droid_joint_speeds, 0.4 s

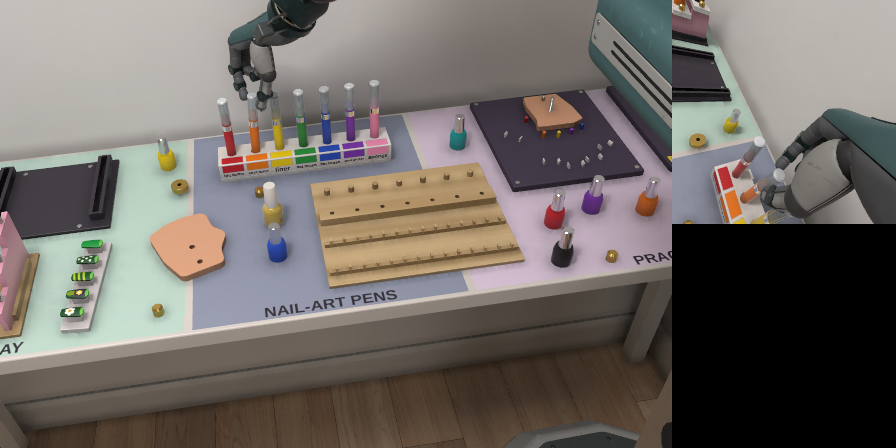R joints -48 68 83 -9 16, 484 499 126, -10 14 -98, 82 57 0, 12, tips 15 28 124, 16 65 125, 6 43 75. Torso joints 825. Base. Camera -391 500 674, 72 -9 -68, -17 -98 -5

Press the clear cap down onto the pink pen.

[0.00, 0.03, -0.02, -0.01, 0.00, 0.89, 0.000, 0.005, 0.001, 0.000, -0.006, 0.000, 0.000, 0.000, 0.000, 0.000, 0.000, 0.000, 0.000]
